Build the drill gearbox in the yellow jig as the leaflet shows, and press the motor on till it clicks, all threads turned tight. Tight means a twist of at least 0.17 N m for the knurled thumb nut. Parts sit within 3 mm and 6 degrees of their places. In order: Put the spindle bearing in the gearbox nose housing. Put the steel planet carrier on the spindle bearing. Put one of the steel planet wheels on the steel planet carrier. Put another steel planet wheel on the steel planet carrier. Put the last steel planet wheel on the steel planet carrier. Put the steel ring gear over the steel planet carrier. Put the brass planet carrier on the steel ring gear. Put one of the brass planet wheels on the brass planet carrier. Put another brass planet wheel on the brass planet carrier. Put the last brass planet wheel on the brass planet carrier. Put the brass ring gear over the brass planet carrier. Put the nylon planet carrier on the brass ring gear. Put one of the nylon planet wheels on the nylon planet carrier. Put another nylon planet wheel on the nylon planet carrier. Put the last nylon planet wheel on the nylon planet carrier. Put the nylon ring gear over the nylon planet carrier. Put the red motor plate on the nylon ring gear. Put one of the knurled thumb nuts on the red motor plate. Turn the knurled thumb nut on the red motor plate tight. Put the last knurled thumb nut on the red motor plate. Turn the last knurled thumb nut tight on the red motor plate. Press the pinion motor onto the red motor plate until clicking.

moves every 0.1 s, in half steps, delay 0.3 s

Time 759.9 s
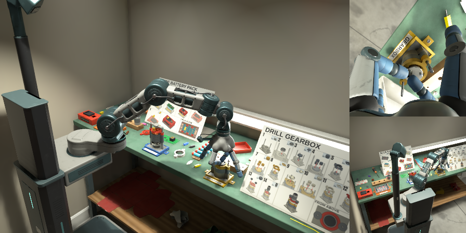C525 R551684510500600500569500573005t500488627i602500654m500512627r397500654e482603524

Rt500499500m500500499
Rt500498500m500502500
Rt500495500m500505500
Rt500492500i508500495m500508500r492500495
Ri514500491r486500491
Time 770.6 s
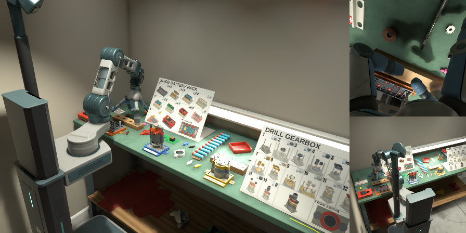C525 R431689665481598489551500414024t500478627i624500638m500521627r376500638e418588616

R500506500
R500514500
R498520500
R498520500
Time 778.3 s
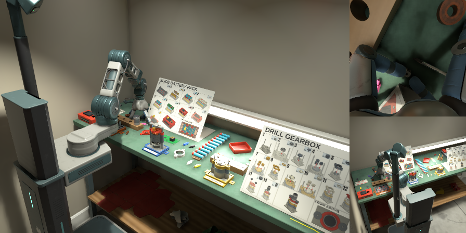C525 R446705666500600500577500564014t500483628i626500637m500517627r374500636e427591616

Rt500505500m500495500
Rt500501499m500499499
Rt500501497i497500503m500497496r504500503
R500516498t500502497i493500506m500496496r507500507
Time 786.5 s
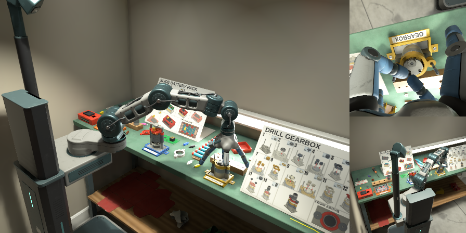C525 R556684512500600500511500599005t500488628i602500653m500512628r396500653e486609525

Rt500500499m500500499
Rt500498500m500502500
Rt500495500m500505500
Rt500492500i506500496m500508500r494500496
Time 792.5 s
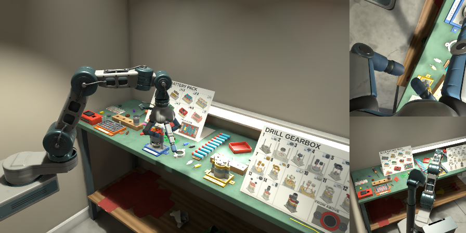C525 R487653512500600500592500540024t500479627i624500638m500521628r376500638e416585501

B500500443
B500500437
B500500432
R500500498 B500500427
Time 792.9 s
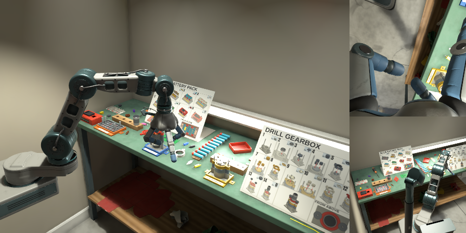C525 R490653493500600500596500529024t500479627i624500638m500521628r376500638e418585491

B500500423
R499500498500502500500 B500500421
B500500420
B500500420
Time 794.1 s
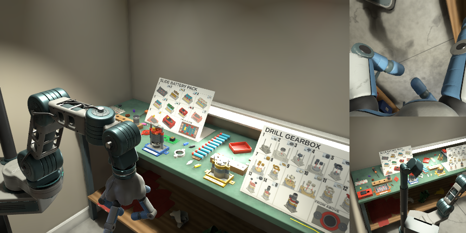C525 R464653392500600500592500462024t500479627i624500638m500521628r376500638e406585436

B500500471
R502500501 B500500481
B500500491
R502500504500498500500 B501500500
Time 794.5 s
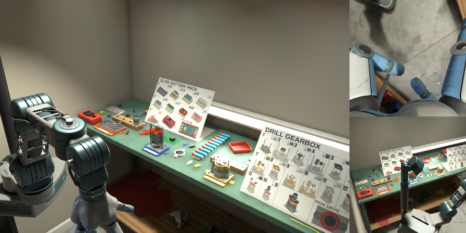C525 R450653374500600500586500448024t500479627i624500638m500521628r376500638e399585425

B505500510
R502500501 B511500520
B517501530
R503500503 B522501539
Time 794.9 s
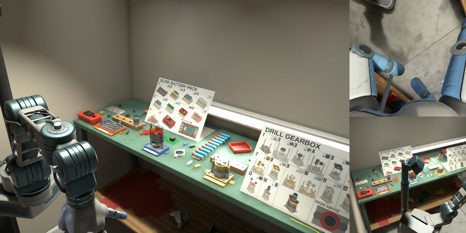C525 R447653370500600500584500446024t500479627i624500638m500521628r376500638e398585423

R503500503 B526501546
B531502553
B535502560
R503500503 B538502565
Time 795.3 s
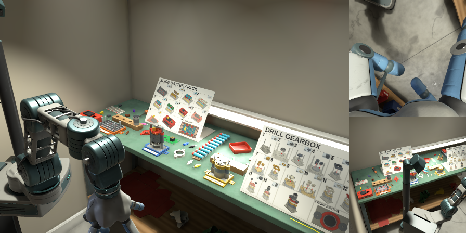C525 R463653380500600500589500454024t500479627i624500638m500521628r376500638e409585428

B540503570
B543503575
B545503577
B546504578
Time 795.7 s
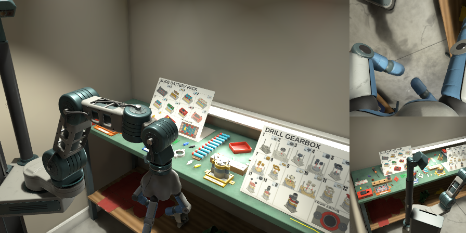C525 R494653404500600500595500470024t500479627i624500638m500521628r376500638e432585442

B546504580
B545504577
B544504575
B543503573
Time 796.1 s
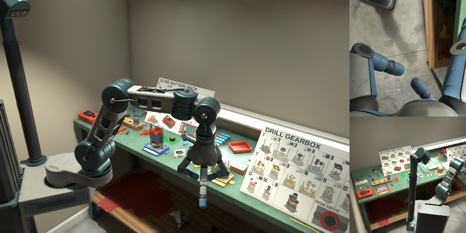C525 R527653444500600500600500494024t500479627i624500638m500521628r376500638e458585466

B541503568
B538503564
B534503559
B530502551
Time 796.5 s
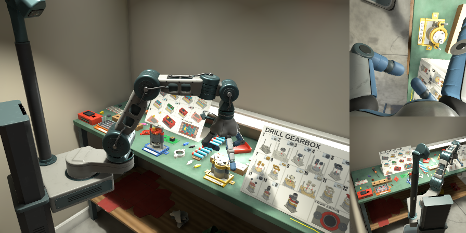C525 R549653491500600500598500518024t500479627i624500638m500521628r376500638e477585496

B526502543
B521502535
R500500498 B516501527
B511501518
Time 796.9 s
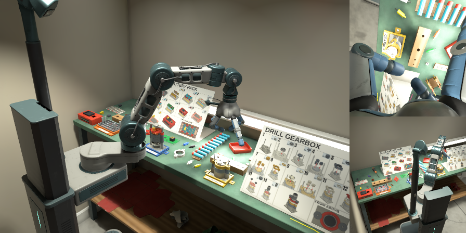C525 R558653531500600500593500536024t500479627i624500638m500521628r376500638e487585522

R500500496 B505501510
R500500496
R498498496
hold
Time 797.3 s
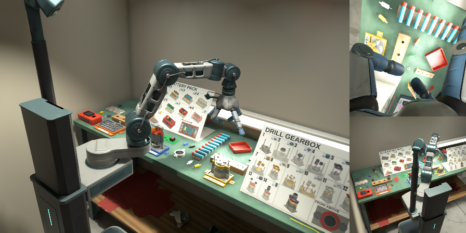C525 R561653549500600500590500544024t500479627i624500638m500521628r376500638e490585535

hold
hold
hold
hold
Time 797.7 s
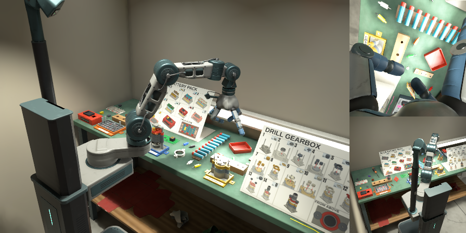C525 R561653549500600500590500544024t500479627i624500638m500521628r376500638e490585535

hold
hold
R506516503 B500500500
R511534507
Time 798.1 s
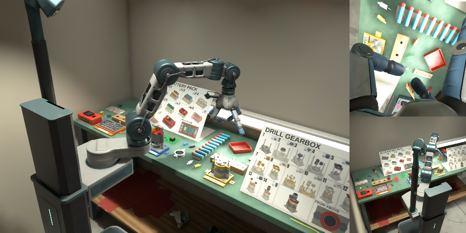C525 R561653550500600500590500544024t500479627i624500638m500521628r376500638e490585535

R521554514504498502500
R526566517509496505500
R536580520515496508500
R543586525517498508500
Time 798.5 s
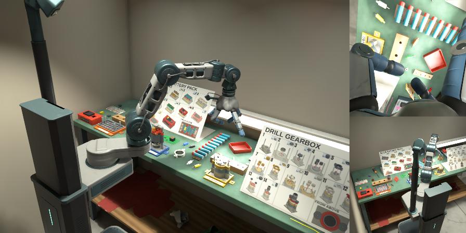C525 R562656551500600500590500544024t500479627i624500638m500521628r376500638e491586536

R545588527517498508500
R541584525513496506500
R536572520510496503500
R530560519
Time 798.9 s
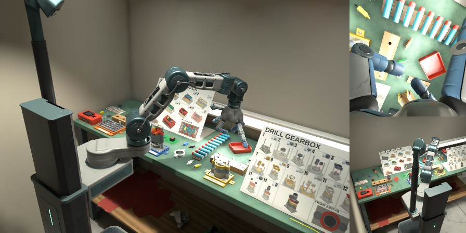C525 R568672555495600508589501547024t500479627i624500638m500521628r376500638e503595535

R523544515
R517530512
R509516507
hold
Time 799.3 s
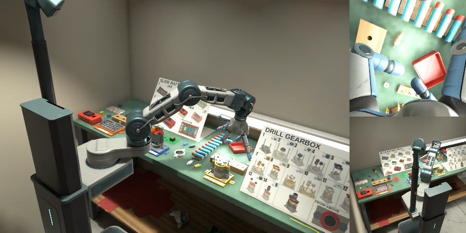C525 R576687560491598515587501549024t500479627i624500638m500521628r376500638e515609534

hold
hold
hold
R502504500500504498500
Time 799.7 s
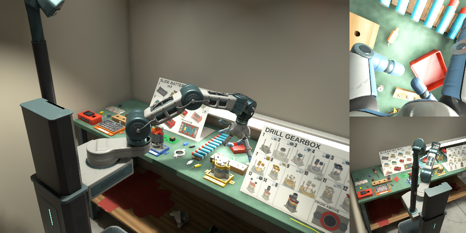C525 R578692562491598515587500549024t500479627i624500638m500521628r376500638e517612535

R504510500500510498500
R504516502500508500500
R502520500
R500520500
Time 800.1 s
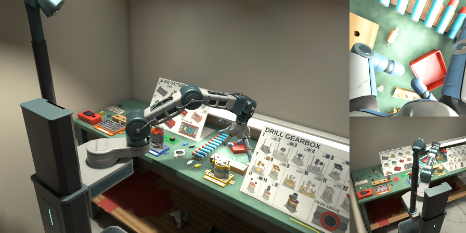C525 R578692562492598515588500548024t500479627i624500638m500521628r376500638e517612535

R500516502
R500512502
R500508502
R497504506
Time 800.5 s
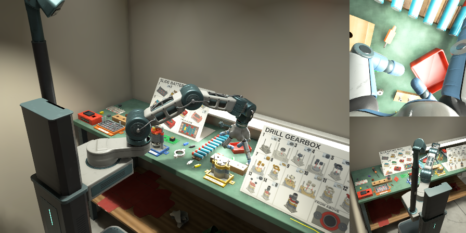C525 R579696562492598516590500544024t500479627i624500638m500521628r376500638e517613536

R497502512
R496500520
R493500523
R493500525
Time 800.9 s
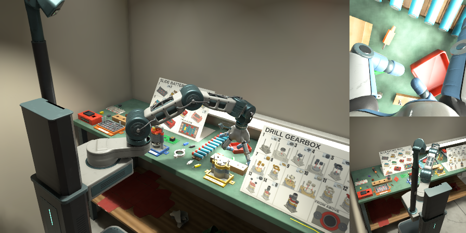C525 R579698562492598516590500544024t500479627i624500638m500521628r376500638e518613536

R493500525
R493500525
R493498525
R493498527
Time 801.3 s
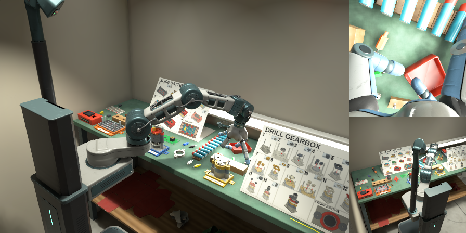C525 R577698567492599515590500544024t500479627i624500638m500521628r376500638e517613539

R493500525
R493500525
R493500523
R496500516
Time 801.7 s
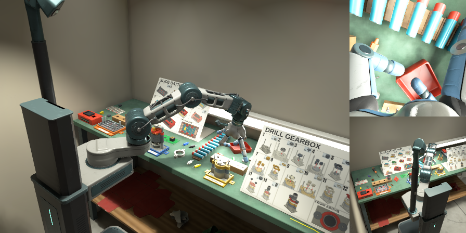C525 R576698572492599515590500544024t500479627i624500638m500521628r376500638e516613542

R500498504
R501494494
R501488492
R501486494
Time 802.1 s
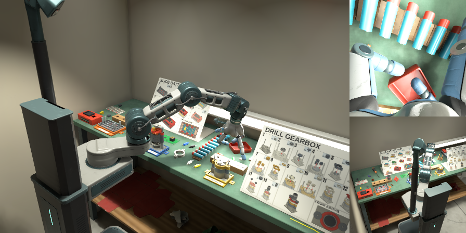C525 R575698577492599515590500544024t500479627i624500638m500521628r376500638e516613545

R502484496
R502476496
R500470496
R500478496
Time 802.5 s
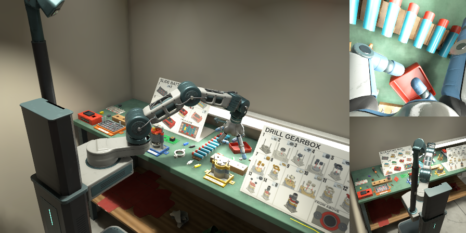C525 R575696576492599515590500544024t500479627i624500638m500521628r376500638e515612544

hold
hold
hold
hold
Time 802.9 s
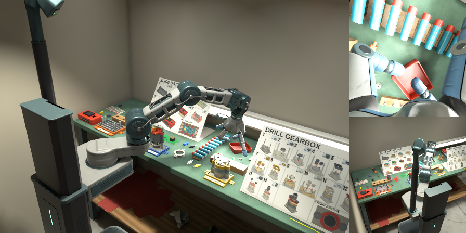C525 R575691575493599516590500544024t500479627i624500638m500521628r376500638e515611543

R506498487500496500500t500501500m500499500
R511498471500490498500
R517498454496486496500
R522498446491484493500
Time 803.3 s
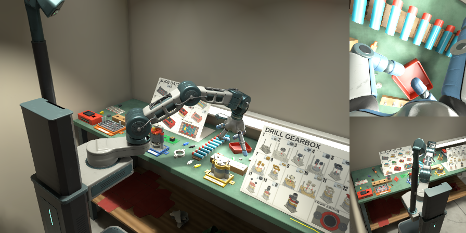C525 R575691575492599515589500545024t500479627i624500638m500521628r376500638e515611543

R524498444485482490500
R522498444481482488500
R520496446483482490500
R520494452487484492500
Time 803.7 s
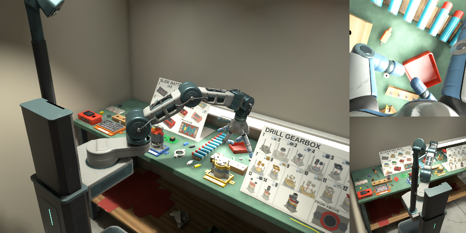C525 R580690565495599511584499554022t500480627i624500638m500521628r376500638e516611540

R518498462492486497500
R513498471496490498500
R506500483
R503498494500498500500
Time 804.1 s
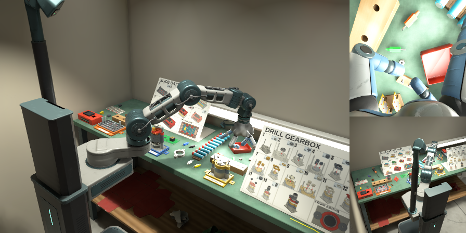C525 R584690554500600501577499564022t500480627i624500638m500520628r376500638e515609540

hold
hold
hold
R498520502
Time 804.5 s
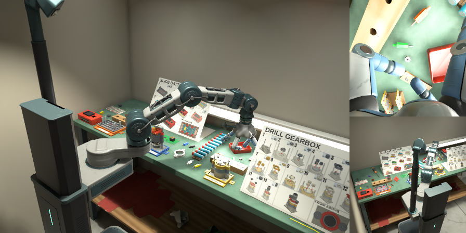C525 R585690551500600500574500567022t500480627i624500638m500520628r376500638e516610538

R498540502
R500548502
R500546500
R498540500
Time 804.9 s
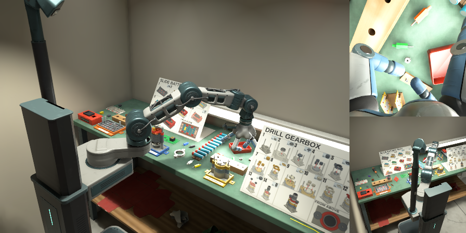C525 R585692551500600500574500567022t500480627i624500638m500520628r376500638e516611538

R500532500
R500526500
R500524500
R500520500
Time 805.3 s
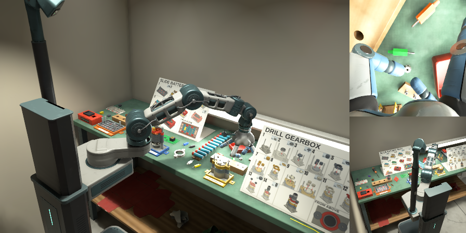C525 R585701551500600500574500567022t500480627i624500638m500520628r376500638e518614539

R500516500
R500516500
Rr502500502
R500516500
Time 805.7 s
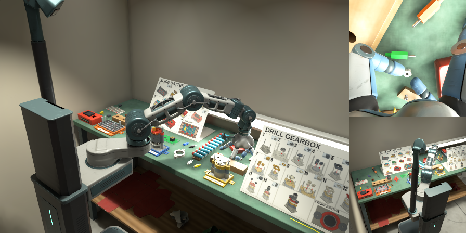C525 R585704551500600500574500567022t500480627i625500637m500520628r375500637e518615539

hold
Rr501500501
Rt500505500m500495500r502500501
Rr501500501
Rt500505500m500495500
Rt500505500m500495500
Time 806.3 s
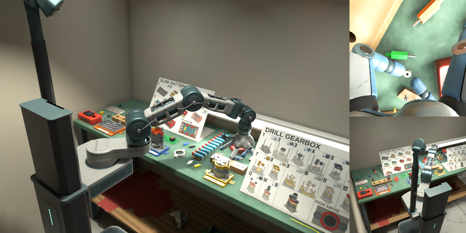C525 R585705551500600500574500567022t500480627i625500637m500520628r375500637e519616539

Rt500505500m500495500
Rt500505500m500495500
Rt500506499m500495499
Rt500506499m500495500
